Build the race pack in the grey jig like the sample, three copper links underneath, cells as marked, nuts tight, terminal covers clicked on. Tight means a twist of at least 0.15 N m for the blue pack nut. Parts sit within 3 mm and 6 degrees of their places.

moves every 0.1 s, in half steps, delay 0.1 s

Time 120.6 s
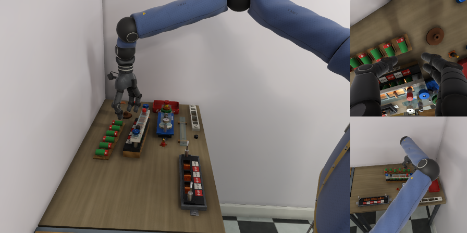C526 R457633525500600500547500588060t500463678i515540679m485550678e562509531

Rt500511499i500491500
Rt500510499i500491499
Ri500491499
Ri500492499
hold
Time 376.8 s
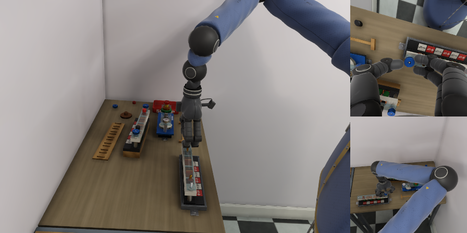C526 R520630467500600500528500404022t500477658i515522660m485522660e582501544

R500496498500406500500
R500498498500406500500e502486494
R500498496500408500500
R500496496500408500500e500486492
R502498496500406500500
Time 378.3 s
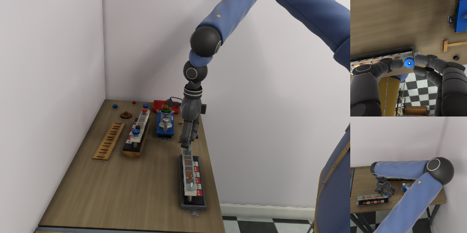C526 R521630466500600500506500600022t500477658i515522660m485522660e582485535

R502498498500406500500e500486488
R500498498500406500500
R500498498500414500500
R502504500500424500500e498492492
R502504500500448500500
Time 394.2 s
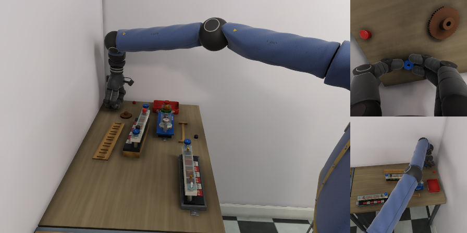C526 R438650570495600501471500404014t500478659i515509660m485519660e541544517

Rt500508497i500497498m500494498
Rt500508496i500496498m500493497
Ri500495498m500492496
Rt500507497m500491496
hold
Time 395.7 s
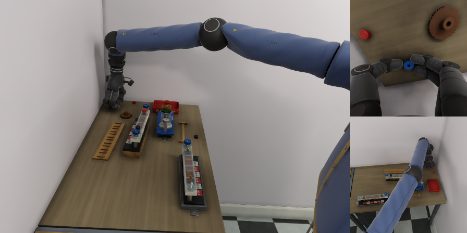C526 R438650570495600501471500404027t500473658i515519659m485526660e541544517

hold
Rm500499499
hold
hold
R500498496
R498498496
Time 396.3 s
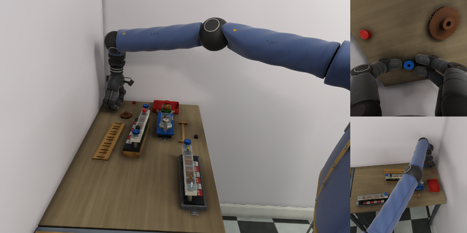C526 R437650571495600501470500404029t500473659i515525660m485525660e541545516

R498498494
hold
hold
hold
Rt500506500i500495500m500495500
hold
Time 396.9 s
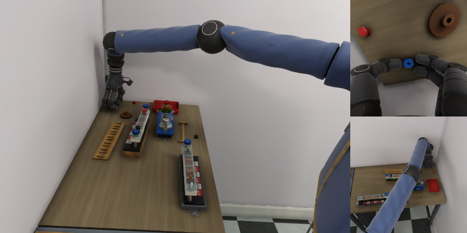C526 R437650570495600501471500404029t500473659i515525660m485525660e540546514

Ri500495500
Rt500503500i500495500m500495500
Rt500502500i500495500m500495500
Rt500503500i500495500m500495500
Rt500500499i500499499m500500499
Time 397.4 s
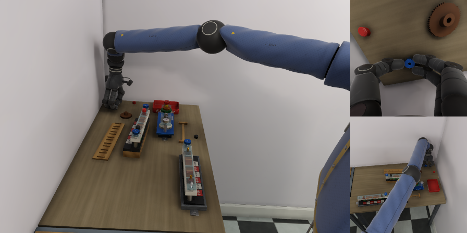C526 R436650570495600501471500404015t500479659i515517661m485517660e540546514

Rt500503498i500497498m500498499
R506498496t500506496i500495497m500496498
Rt500507496i500494497m500495498
Rt500507497i500493497m500494498
Ri500492497
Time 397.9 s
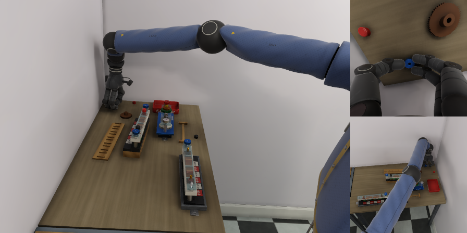C526 R437650570495600501471500404013t500481657i515517660m485516659e540546514

hold
Rt500507497i500492496
hold
R506494496
R506486496
R506470496502498500500
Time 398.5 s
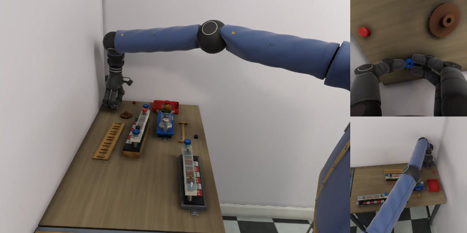C526 R437649570495600501471500404013t500481658i515517661m485516660e540545514

R506454494502492500500
R510432486500482500500
R518414472500470498500
R531410454502462498500e536422531
R545420431502456498500e551428549
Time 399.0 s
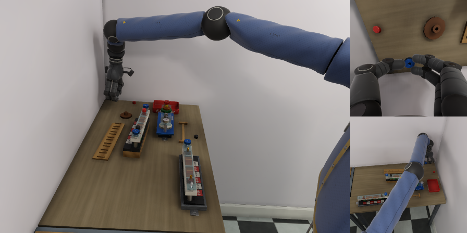C526 R439632567495600502488502401013t500481658i515517661m485516660e548526521

R555438413500452496500e561438553
R558458399500448496500e555446543
R560476393500444496500e548452531
R560482393498442494500
R560484393498440494500e534470519
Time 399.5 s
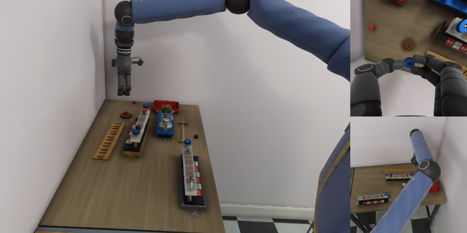C526 R453620541496600503536504407013t500481658i515517661m485516660e566507534

R560484391498436496500
R560484393498434496500
R560484393498434494500
R560484393498434494500
R558484395498434494500e510466488
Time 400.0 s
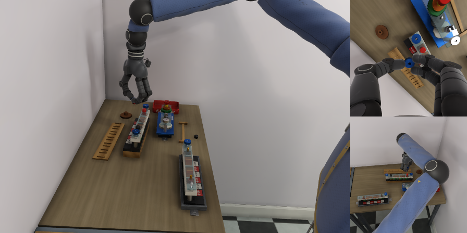C526 R470615512497600502584503445013t500481658i515517661m485516660e574497536

R558484397498434496500t500506498i500491495m500494497e506464482
R558484397498432496500e504466482
R558486395498432494500e500470480
R556486395498432494500e494470474
R556486395498432494500e494470472
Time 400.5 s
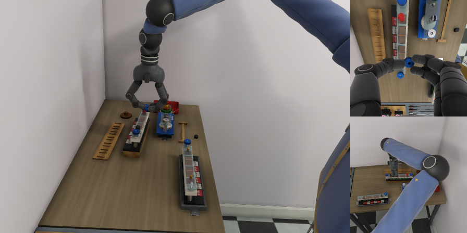C526 R484612487499600501600501500012t500481658i515516660m485515660e577487532

R558484395496434496500e494470472
R558484393496434496500
R558484393496434496500
R558484393496436496500
R558484393498438496500e485470454
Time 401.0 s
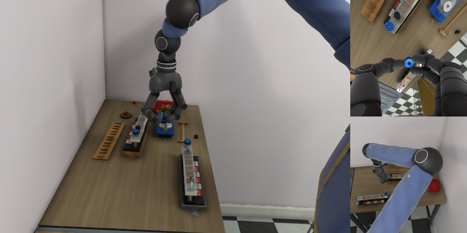C526 R502607455501600501576499565012t500481658i515516660m485515660e575476521

R558484391498440496500e481470450
R560484389496440494500e479474450
R560490391496444494500e477480452
R558502393496448496500e469490449
R552524403496450496500e459504449
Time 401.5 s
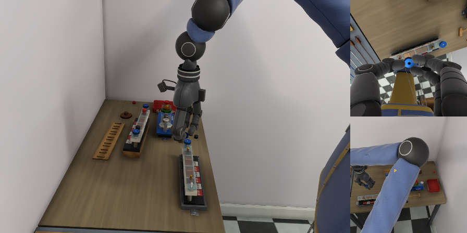C526 R518604426503600501529498596012t500481658i515516660m485515660e569468505

R543552417496456496500e447524453
R531574440496462498500e443542465
R515580466496468498500e446550479
R506570486498480498500e458546491
R504548494498490500500e474534502
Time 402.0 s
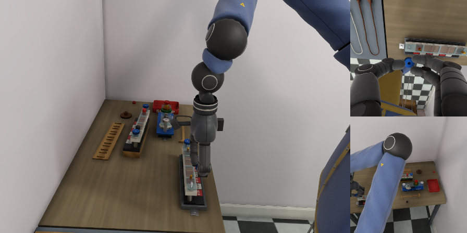C526 R526619410505600501494500600012t500481659i515516660m485515660e557474495

R502524496
R502508498
hold
hold
hold
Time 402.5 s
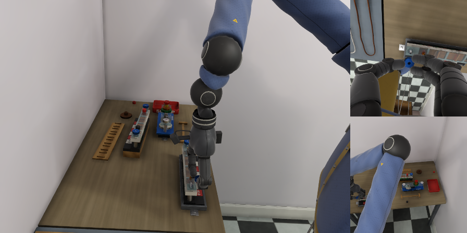C526 R527626410505600500490501600012t500481659i515516660m485515660e553479495

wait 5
R498498498
R496498500
hold
hold
R500500496
R492500498
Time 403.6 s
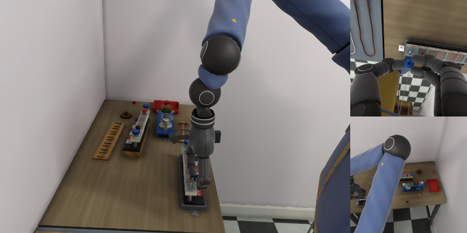C526 R526626410505600500490501600012t500481659i515516660m485515660e553479495

R484500498
R482498498
R482498500
R490500500
R498502498
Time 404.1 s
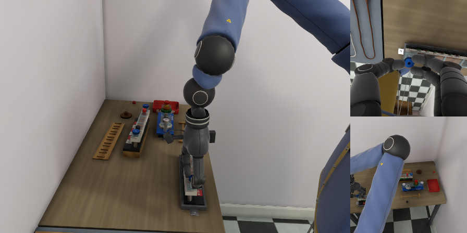C526 R522627411505600500490501599012t500481659i515516660m485515660e552480495

R500504496
R500506496
R500508498m500496498
R502508498
hold
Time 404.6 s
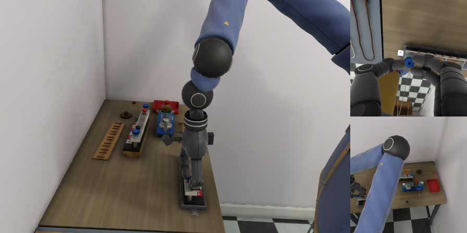C526 R522629411505600500490501600012t500481659i515516660m485515660e551482494

R500500498
hold
hold
R500500498502514500500
R500500498502532500500
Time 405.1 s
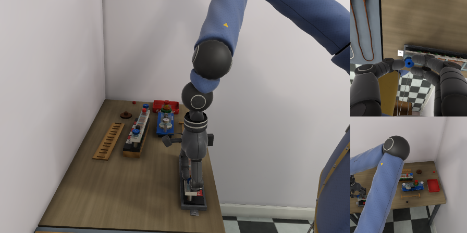C526 R522629411505600500494500600012t500481659i515516660m485515660e550482494

R500502498500556500500e498518520
R500502498500576502500
R500502498500588502500
R500504498500594500500e498534530
R500504498500594500500
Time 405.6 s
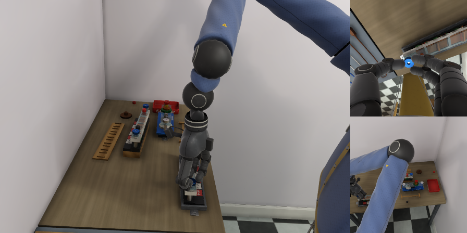C526 R521630411504600497554500584012t500481659i515515660m485515659e550487500

R500504496500594500500
R498504498500594500500e498530522
R498504498502592500500
R500504498502592500500
R500504498500592500500e498524516
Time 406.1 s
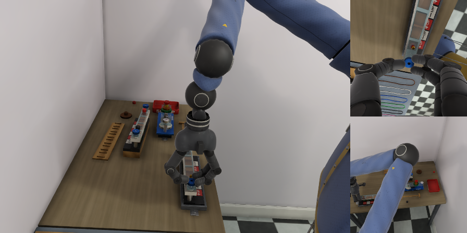C526 R521630411501600495599500510012t500481658i515515659m485515660e550493506

R498504498500592500500
R498504498500590502500
R500504498500590502500e496520506
R500504498502592500500
R498504498502592500500
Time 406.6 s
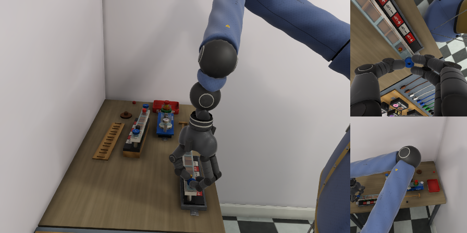C526 R521630411496600497565500424012t500481658i515516659m485516660e549499508

R498504498500590500500e492518500
R500504500500590500500
R502504498502590500500
R502504498502592500500e488514494
R500504498502592502500
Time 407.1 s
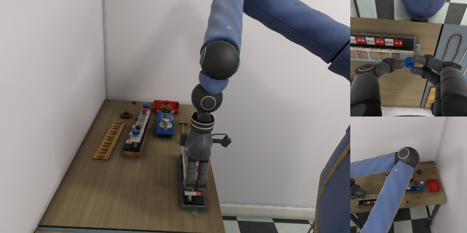C526 R521630411496600500484500401012t500481658i515516659m485516660e547502507

R500504500502590502500
R500504500500590500500e492518498
R500504500500594500500
R500504500502594500500e492514498
R500502500502586500500e498484484
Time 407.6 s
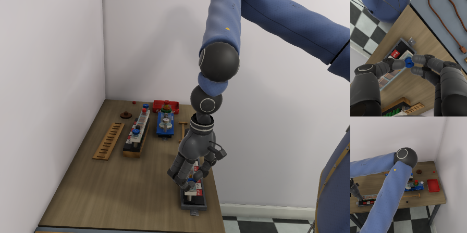C526 R522630411498600504413500450012t500481658i515516659m485515660e544505505

R500502500502574500500e502474484
R500502500500546500500
R500502500
R500502500500502500500
hold
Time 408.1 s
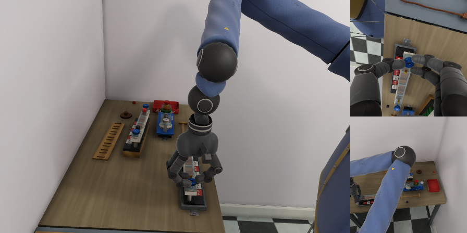C526 R522630411500600504401500484012t500481658i515515659m485515660e544502504

R500498496
hold
hold
hold
R500498498500500500500
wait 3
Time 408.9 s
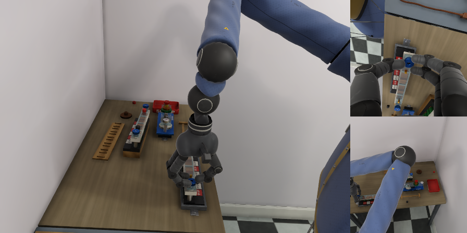C526 R522630411500600504401500484012t500481658i515515660m485515660e544502503

hold
R500502498t500504498i500496498m500497498
R500504498502496500500t500501500i500499500m500499500
R500504498502488500500t500499500i500501500m500502500
R502502498500478500500t500497500i500503500m500503500
R502502498500456500500t500496500i500505500m500505500
R500500500500434500500e506492504
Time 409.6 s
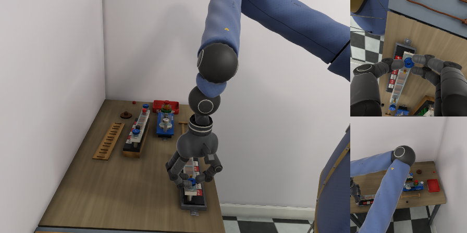C526 R522631411499600505406500465018t500478658i515518659m485518660e544502503

R500498498498418500500t500497500
R500496498498410500500t500499500i500502500m500502500e512486508
R500498500500408500500t500501500
R502498498500408498500e510488506
R502498498500410498500m500501500
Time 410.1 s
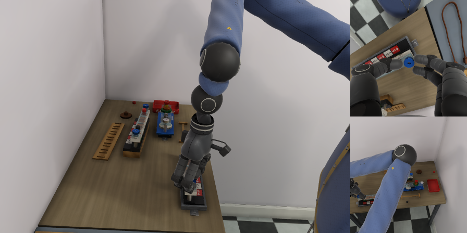C526 R522631411496600502464500407022t500476658i515521660m485521660e547497504

R500498498500410498500e510490508
R500498498500410498500
R498498498500410500500e508488504
R498498498500410500500
R500498496500410498500e506488500
